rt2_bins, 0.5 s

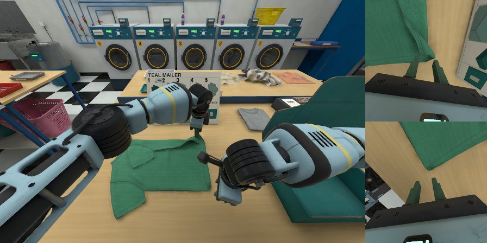R 342 -119 82, 11 7 -99, 95 -29 9, 30. L 594 -75 81, 7 -6 -100, 95 -29 9, 34. Base. Head 0 42. Camera 191 0 514, 74 0 -67, 0 -100 0

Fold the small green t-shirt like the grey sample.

0 127 132 128 125 127 165 179 128 131 125 127 133 165 176 128 128 128 128 128
